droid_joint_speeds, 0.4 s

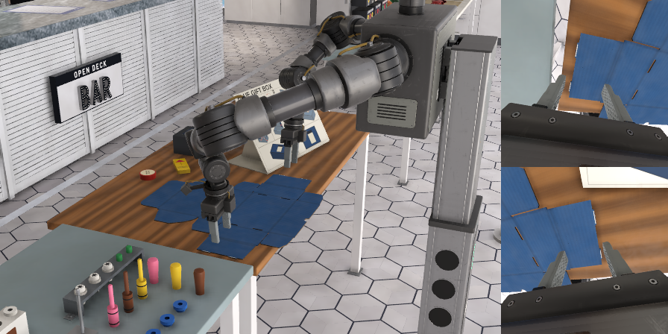R joints 81 39 -121 100 -48 -9 -32, 463 -271 68, 0 14 -99, -1 -99 -14, 60. L joints 71 42 -103 98 -60 -12 -39, 466 273 68, 0 -14 -99, -1 -99 14, 61. Torso joints 848. Base. Camera -248 1702 924, 37 -85 -39, -92 -40 -1

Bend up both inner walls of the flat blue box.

[-0.09, -0.08, -0.01, -0.13, 0.03, -0.03, -0.03, 0.46, -0.07, -0.11, -0.03, -0.13, 0.02, -0.06, 0.01, 0.44, -0.001, 0.000, 0.000, 0.000]
